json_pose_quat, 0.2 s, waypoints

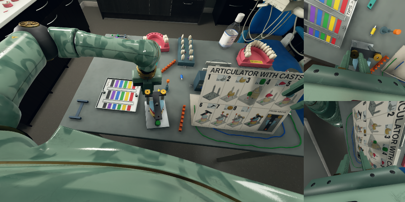R 368 -311 306, 0 0 -100, 96 27 0, 32. L 404 119 129, 0 1 -100, 34 -94 -1, 24. Base. Head 15 60. Camera 102 17 592, 48 13 -87, 26 -97 0
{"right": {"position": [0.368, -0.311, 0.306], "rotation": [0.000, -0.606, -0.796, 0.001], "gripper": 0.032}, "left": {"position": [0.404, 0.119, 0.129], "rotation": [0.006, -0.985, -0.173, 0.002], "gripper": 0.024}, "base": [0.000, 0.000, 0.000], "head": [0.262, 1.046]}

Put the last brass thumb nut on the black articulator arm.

{"right": {"position": [0.368, -0.312, 0.305]}, "left": {"position": [0.406, 0.119, 0.128], "gripper": 0.018}, "head": [0.261, 1.045]}
